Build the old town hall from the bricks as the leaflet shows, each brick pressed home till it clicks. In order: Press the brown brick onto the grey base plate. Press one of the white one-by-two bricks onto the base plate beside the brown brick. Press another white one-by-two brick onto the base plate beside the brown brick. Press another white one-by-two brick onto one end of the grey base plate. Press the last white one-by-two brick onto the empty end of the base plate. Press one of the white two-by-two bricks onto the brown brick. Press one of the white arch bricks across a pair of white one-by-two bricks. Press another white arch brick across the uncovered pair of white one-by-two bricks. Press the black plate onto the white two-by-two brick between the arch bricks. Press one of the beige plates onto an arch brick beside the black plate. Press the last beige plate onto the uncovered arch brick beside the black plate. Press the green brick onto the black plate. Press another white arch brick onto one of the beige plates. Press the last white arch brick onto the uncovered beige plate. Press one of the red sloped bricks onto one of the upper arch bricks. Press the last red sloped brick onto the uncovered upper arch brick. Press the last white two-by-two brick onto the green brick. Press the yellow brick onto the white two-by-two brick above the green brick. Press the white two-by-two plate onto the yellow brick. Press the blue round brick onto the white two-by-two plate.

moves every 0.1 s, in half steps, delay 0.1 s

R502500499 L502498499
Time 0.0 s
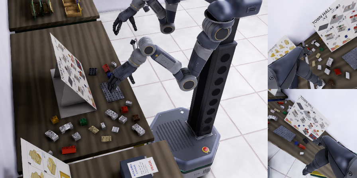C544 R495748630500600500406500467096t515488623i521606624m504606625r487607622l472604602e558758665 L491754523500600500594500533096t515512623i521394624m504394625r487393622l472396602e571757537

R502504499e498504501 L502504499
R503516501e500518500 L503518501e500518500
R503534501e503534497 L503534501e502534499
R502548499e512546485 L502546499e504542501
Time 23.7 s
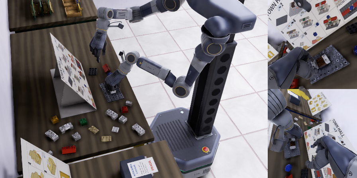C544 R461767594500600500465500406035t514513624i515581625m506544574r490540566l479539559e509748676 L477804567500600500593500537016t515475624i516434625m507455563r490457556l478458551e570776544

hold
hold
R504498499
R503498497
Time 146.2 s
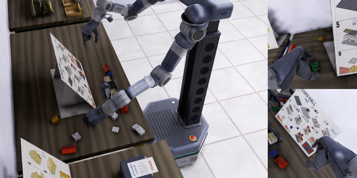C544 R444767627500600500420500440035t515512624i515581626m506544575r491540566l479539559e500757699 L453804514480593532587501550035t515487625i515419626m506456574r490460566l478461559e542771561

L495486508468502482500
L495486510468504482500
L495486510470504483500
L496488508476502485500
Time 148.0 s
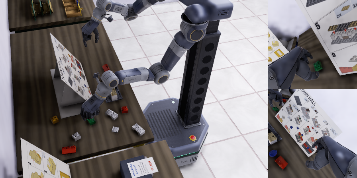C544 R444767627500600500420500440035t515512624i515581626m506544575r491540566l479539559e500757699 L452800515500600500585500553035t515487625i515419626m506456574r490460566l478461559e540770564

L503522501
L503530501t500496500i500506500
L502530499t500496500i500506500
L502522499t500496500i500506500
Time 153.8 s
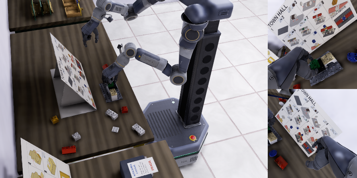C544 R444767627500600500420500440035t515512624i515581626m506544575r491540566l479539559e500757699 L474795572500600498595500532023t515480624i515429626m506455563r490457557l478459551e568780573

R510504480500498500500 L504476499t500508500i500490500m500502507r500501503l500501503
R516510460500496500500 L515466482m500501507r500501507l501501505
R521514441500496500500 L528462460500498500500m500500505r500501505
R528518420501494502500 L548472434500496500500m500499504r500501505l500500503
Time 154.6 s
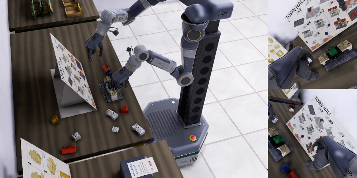C544 R454776596500600499425499434035t515512624i515581626m506544575r491540566l479539559e494757682 L492787548500600499593500537035t515488624i515419626m506456574r490460566l478460559e578780571

R540528386499490503500 L574502399500494500500
R540528386498492501500 L574500399500494500500
R540528386498492501500e487482417 L575500401500494500500l500501501
R540528388498492501500e491478416 L574502403500494500500
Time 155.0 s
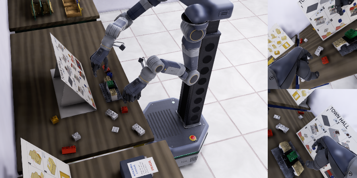C544 R463782571499600499430499429035t515512624i515581626m506544575r491540566l479539559e491754665 L508787526500600500591500541035t515488624i515419626m506456574r490460566l479461559e581780574

R540528388498492501500e499478413 L569502407500494500500
R538528386498492501500e505476409 L559500421
R537528389498492501500e514474408 L546500439499496498500
R536528393496492501500e523472409 L533500461
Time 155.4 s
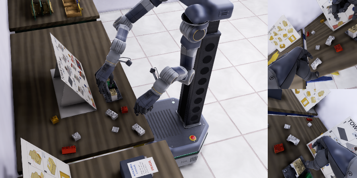C544 R472789546499600499434499425035t515512624i515581626m506544575r491540566l479539559e492749644 L521787508500600500590500544035t515488624i515419626m506456574r490460566l478461560e574780572

R535530402496492501500 L520500478500498500500
R528534424498494501500 L509498490
R517536447498496501500
R508530474 L501498504
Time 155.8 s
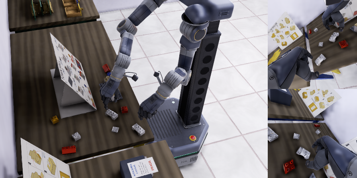C544 R478797528499600499438498421035t515512624i515581626m506544575r491540566l479539559e499744628 L523788504500600500589500545035t515488624i515419626m506456574r490460566l478461560e572780571

R502520493
R499512503498500501500
hold
hold
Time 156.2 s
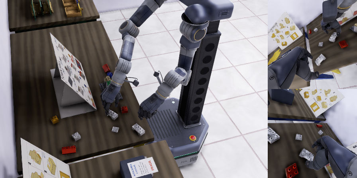C544 R478800526498600498438497421035t515512624i515581626m506544575r491540566l479539559e500745627 L523787505500600500589500545035t515488624i515419626m506456574r490460566l478461560e572780571

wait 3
R501498504
L499498504
R501498504
hold
hold
R499510503t500505500i500495500
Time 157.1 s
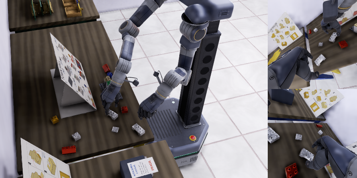C544 R478800527498600498438497421035t515512624i515581626m506544575r491540566l479539559e500745628 L523787505500600500589500545035t515488624i515419626m506456574r490460566l478461560e572780571

R497520503
R499528503t500505500i500495500
R501530502t500504500i500494500
R501522504t500504500i500494500
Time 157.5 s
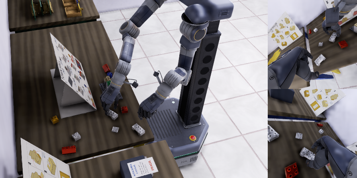C544 R477805527499600498438498421028t515517625i515576626m506544575r491540566l479539559e502746627 L523787505500600500589500545035t515488624i515419626m506456574r490460566l478461560e572780571

R501510504t500504500i500494500
Rt500504500i500494500
Rt500504500i500494500
R501498502t500505500i500494500
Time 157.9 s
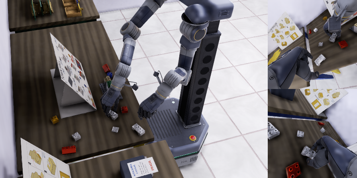C544 R477807527498600498438497421020t515522625i515569626m506544575r491540566l479539559e502747627 L523787505500600500589500545035t515488624i515419626m506456574r490460566l478461560e572780571

Rt500505500i500493500
Rt500504499i500495499
Rt500510498i501489497m500500497r499500498l500500499
Rt501516495i503483494r499500497l500500497
Rt501518495i503483494m500500497
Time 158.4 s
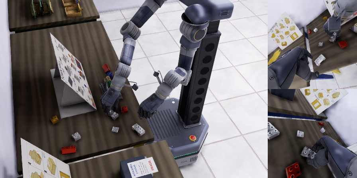C544 R477807527498600498438497421016t515523625i515565626m506544573r490540564l479539558e502746627 L523787505500600500589500545035t515488624i515419626m506456574r490460566l478461560e572780571

R503496501t502520495i503482494m500500497r500500497
R503486501m500500497r500500497l501501498
R501470504m500500497l501501498 L501500502
R498444511500504500500m500500497r500500497l501501498 L496504501500496500500
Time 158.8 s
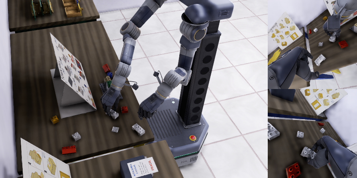C544 R477805527498600498438497421016t515524624i515564625m506544569r490540561l479540555e501746628 L523788505500600500589500545035t515488624i515419626m506456574r490460566l478461560e572780571

R498422524500506500500m500500497l500500498e470486522 L491512499500492500500
R494416553500512500500m500500497r500501497l500500498 L481524494498486501500
R489422582500520500500 L469536492497478503500
R485440605502528499500m500500497r500501498l500501498 L465540491497476503500
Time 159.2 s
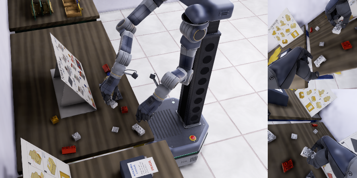C544 R476787537498600497431497428016t515524624i515564625m507544566r490541558l479540553e494746637 L519793503499600500584501554035t515488624i515419626m506456574r490460566l478461560e576780573

R483462619502532499500 L468538493499476503500
R483480623502532499500e491534580 L476528494498482501500
R483490625502534499500m500501499r500501499l500501499e498534582 L486516497498490501500
R482498628502534499500e510538581 L494506500499496503500
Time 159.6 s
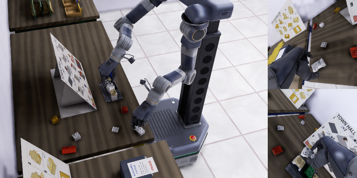C544 R471782563498600498416497447016t515524624i515564625m507544563r490541557l478541551e492754654 L513800501498600499576502565035t515488624i515419626m506456574r490460566l478461560e578780573

R485508622501534497500e521540577 L499500503498498501500
R488530598502528499500r499502499e529538564
R495548568502520499500
R499546532502512499500 L502500499
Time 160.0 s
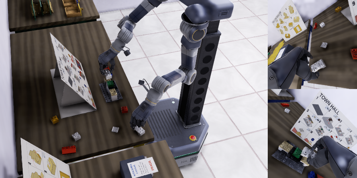C544 R469787584498600498406497465016t515524624i515564625m507545563r490543556l478542551e498762669 L513800502498600498575503566035t515488624i515419626m506456574r490460566l478461560e578780574

R501534508
R502518499
hold
hold
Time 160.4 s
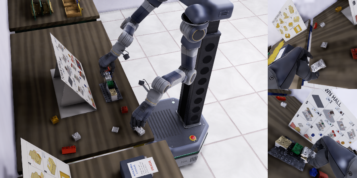C544 R469792585498600499406498467016t515524624i515564625m507545563r489543556l478542551e500764670 L513800501498600498575503566035t515488624i515419626m506456574r490460566l478461560e578780574

hold
R503502497
R506504494502500499500
R505504496
R502506499
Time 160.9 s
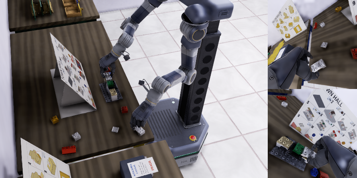C544 R469793584498600500406498467016t515524624i515564625m507545563r489543556l478542551e500764669 L513800501498600498575503566035t515488624i515419626m506456574r490460566l478461560e578780574

R501508502
R503506501
R503504501
hold
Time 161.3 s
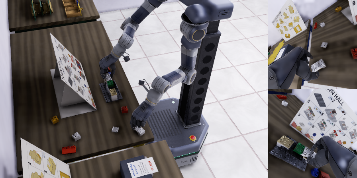C544 R469794584498600500406498467016t515524624i515564625m507545563r489543556l478542551e501764669 L513800501498600498575503566035t515488624i515419626m506456574r490460566l478461560e578780574

hold
R501504502t501515497i502487496 L501510502t500496500i500504500
R501506502t501505499i501495499 L502522499t500495500i500505500
R503502501t500499500i500501500 L502528499
R503494501t500498500i500502500 L501528502t500496500i500506500
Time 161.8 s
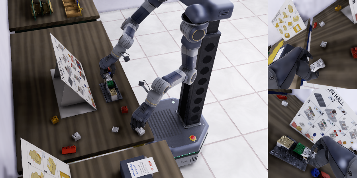C544 R469794584498600500406498467017t515523624i515565626m507545563r489543556l478542551e501764669 L513803501498600498575502566030t515484624i515423626m506456574r490460566l478461560e580780574

R501482502t500497500i500503500 L501522502t500496500i500506500
R496470501t500496500i500504500 L501510502i500506500
R474476492499502498500t500489500i500513500m500499505r500498504l501498503 L503502501t500496500i500507500
R454490485t500492500i500513500m500498507r500499503l500499503e470472483 L503500501t500496500i500507500
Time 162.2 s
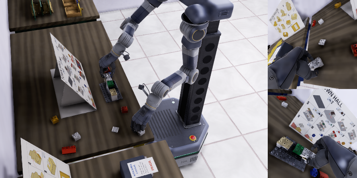C544 R468790583498600500406498467023t515519624i515569626m507545563r489543556l478542551e498762667 L513807501498600498575502566023t515480624i515429626m506456574r490460566l478461560e581780575

R464500488499500498500t500495500i500509500m500498508r500498507l501498506e480480490 Lt499496500i500507500
R486508497m500500506r500500504l500499503 Lt499496500i500507500
R501518502m500501504r500499503l500500502 Lt500496499i501505498
R503524503500500500500r500500502l501499503 Lt501490498i502510497m500500498r500500498l501499498
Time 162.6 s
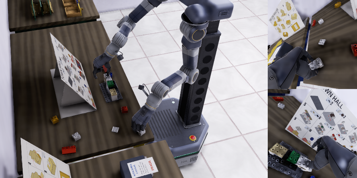C544 R462791581500600500405500467034t515513624i515580626m507543572r490541562l478540556e496761666 L513807501498600498575503566018t515478625i515435626m506456574r490460566l478461560e582780575

R503522503m500500502 Lt502483496i503516494m500500497r500500497
R503522503r500500502 Lt502481496i502517495l501499497
R503524501r500500502 Lt502481495m500500497r500500497l501500497
R503520503l500500501 Lm500500497r500500497
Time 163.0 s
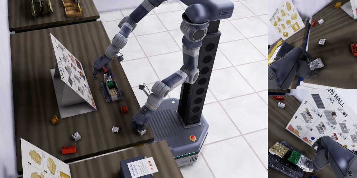C544 R462792581501600499405500467034t514513624i515580626m507543574r490541564l479539559e497761666 L513807501498600498575503566016t515477624i515436625m506456571r490460564l479460557e582780575

R504496505r500499501 Li503517494m500500497l500500498
R503472503 Lt502483496i503518494m500500497r500500497l500500498
R501468502
R503482501 Lm500500497r500499497l500499498
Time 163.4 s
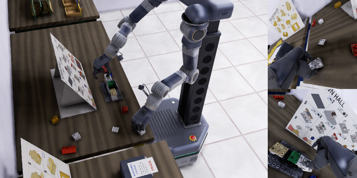C544 R462789581501600500405501468034t515513624i515580626m507543574r490540566l478539560e496760665 L512808501498600498575502566016t515476624i515436625m507456567r490460560l479460555e581780575

hold
R503498501 Lm500500497r500499498l500499498
hold
Lm500499498r500499498l500499498
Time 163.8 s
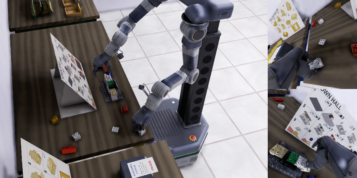C544 R462788581500600500405500468034t515513624i515580626m507543574r490540566l478539560e496760665 L513807501498600498575503566016t516477624i515436625m507455563r490459557l478459551e582780575

hold
R503500501
Lr499498499
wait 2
R501488502t500505500i500495500 L501488502
R501474504500498500500 L499474504
R503462508500486500500i500495500 L490460520500504500500
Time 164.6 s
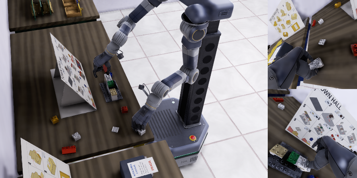C544 R462787581500600500405500467031t515515624i515578626m507543574r490540566l478539560e495759665 L513806501498600498575503566016t516477624i515436625m507455563r490457556l478458551e581780574

R503458514501472497500i500497500e480484522 L475452543500508500500
R501468521502458495500t501508499i501491499m500500498r500500499l500501499e482484534 L459456570500514500500
R501482525504450492500t500502500i500500499m499500500r500500501l501500500e491490539 L446464592500518500500
R502492525504446494500i500502500e495492540 L440470605502520499500
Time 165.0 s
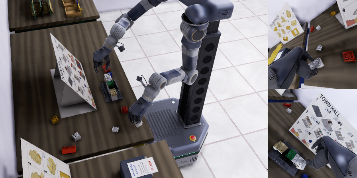C544 R462780584503600502416503445022t516520624i516571625m507543574r490540565l478539559e492756672 L506797512498600498580503560016t516477624i515436625m507455563r490457556l478458551e581780573

R504496524504446494500m500500501r500500501e494490536 L439476607501522497500
R504500524506446494500 L438478605499522498500
R504502524507446495500t500499500 L438476605500522500500
R504504524506446498500 L440478605502522499500
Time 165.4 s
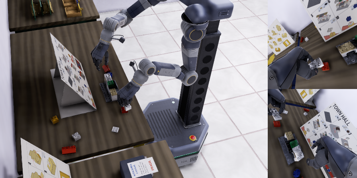C544 R463779590505600508445510417025t515519624i515575626m506543574r490540566l479539560e491754679 L492792536499600498589502546016t516477624i515436625m507455563r490457556l478458551e577780572

R504506524506446498500 L442482599502520499500
R504508524508446497500 L451492588500516500500
R506508523508444497500 L462504571500512500500
R506508523508444499500 L478514544500508500500
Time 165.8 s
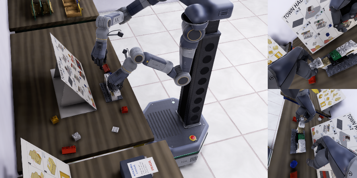C544 R464781595503599515483515403025t515519624i515575626m506543574r490540566l479539560e489752682 L480789556500600498594501533016t516477624i515436625m507455563r490457556l478458551e569780572

R506508523509446501500e484478502 L492518520t500482495
R506510523509446501500e483478500
R506512523507446502500e487482498 L503504501
R506512523507446502500
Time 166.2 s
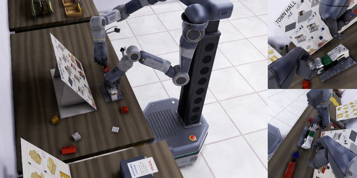C544 R464783600495598520524521405025t515519624i515575626m506543574r490540566l479539560e486747682 L477792560500600498595501531016t515476624i515436625m507455563r490457556l478458551e570780572

R506512523508446504500
R507512525508446504500
R507510525506446506500
R507510525505446507500
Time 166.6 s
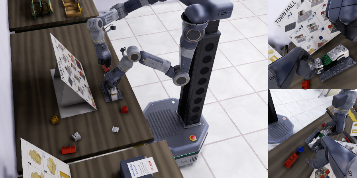C544 R465786606484596521559527424025t515519624i515575626m506543574r490540566l479539560e484745681 L477792560500600498595501531016t515476624i515436625m507455563r490457556l478458551e570780572

R509512524506446504500
R507514525506446506500e492486501
R507514525505444507500e491484505
R506514528503446508500 Lt502483496
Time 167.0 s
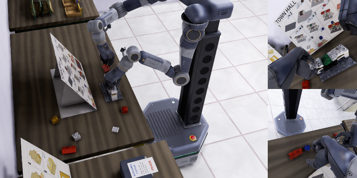C544 R466789611471595515583533455025t515519624i515575626m506543574r490540566l479539560e483742682 L477792560500600498595501531016t515476624i515436625m507455563r490457556l478458551e570780572

R508514527503446508500
R508514527503446508500
R506516528501446508500
R506518528500446506500
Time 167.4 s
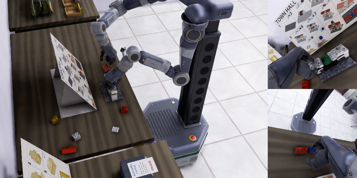C544 R466792616462592503592538493025t515519624i515575626m506543574r490540566l479539560e483742685 L477792560500600498595501531016t515477624i515436625m507455563r490457556l478458551e570780572

R506520528500448506500
R504522524498454507500e502494523
R502522518498462505500
R502522512499476504500
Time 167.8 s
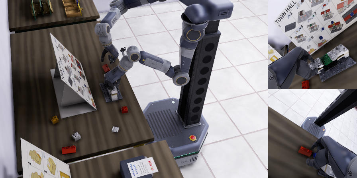C544 R467797621459590487586543526025t515519624i515575626m506543574r490540566l479539560e484741690 L477792560500600498595501531016t515477624i515436625m507455563r490457556l478458551e570780572

R502522506501490502500
R503512501
R503504501500500500500
hold
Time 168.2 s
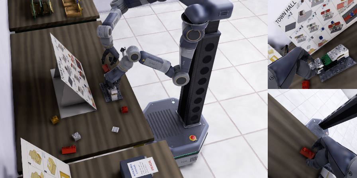C544 R467801622459590484584544533025t515519624i515575626m506543574r490540566l479539560e485742691 L477792560500600498595501531016t515477624i515436625m507455563r490457556l478458551e570780572

hold
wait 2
R501498497 L502498499
hold
Lt503482496i503517495
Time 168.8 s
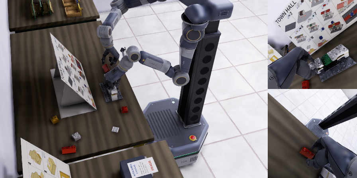C544 R467801622459590484584544533025t515519624i515575626m506543574r490540566l479539560e484742691 L477792560500600498595501531016t515477624i515436625m507455563r490457556l478458551e570780572

L502500499
hold
hold
R502498499 L501502504
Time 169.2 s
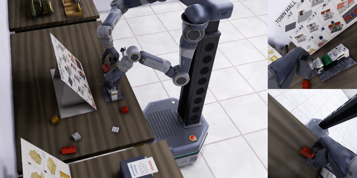C544 R467801622459590484584544533025t515519624i515575626m506543574r490540566l479539560e484742691 L477792560500600498595501531016t517476624i516435626m507455563r490457556l478458551e570780572

L502504506501502502500
L502504506
L501504502
L501506502t500483495
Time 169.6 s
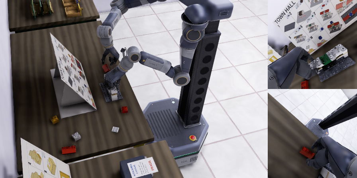C544 R467800622459590484584544533025t515519624i515575626m506543574r490540566l479539560e484742691 L477793561499600499595501530016t517476624i516435626m507455563r490457556l478458551e571780571

L502506499
L502504499
hold
hold
